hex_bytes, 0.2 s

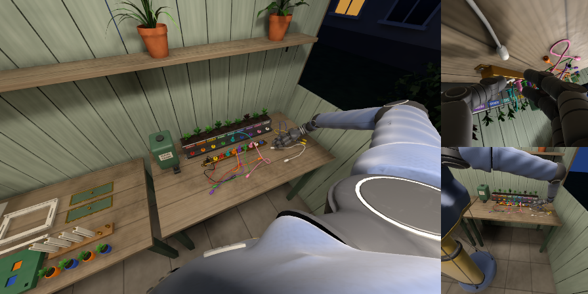R 415 824 766, -81 58 -6, -18 -34 -92, 25, tips 0 -24 177, 15 23 178, -15 24 178. Base. Camera 1736, 0 75 66, 100 1 0

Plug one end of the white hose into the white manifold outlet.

8367EE809800800800D59800800800800800800800800800800800800
